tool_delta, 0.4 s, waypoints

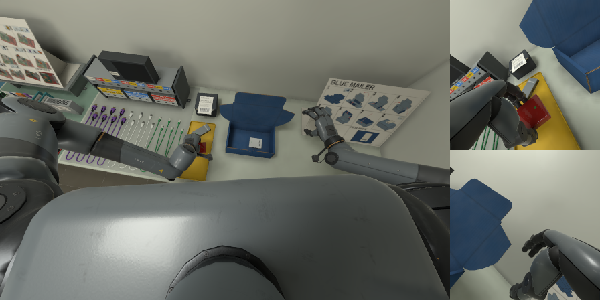R 371 585 366, -16 73 66, -17 -68 71, 68, tips 17 5 123, 27 89 125, 6 89 125, -16 89 121. L -137 686 279, -2 100 2, 6 2 -100, 51, tips 17 -15 123, 27 -82 125, 6 -83 125, -16 -83 121. Base. Head -3 69. Camera 1568, 0 93 36, 100 0 0

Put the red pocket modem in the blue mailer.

R499500501500500500499t500500500i501501500m500500500r500500500 L643437460500500515485t502483497i499510499m500506499r500502500 B500500500
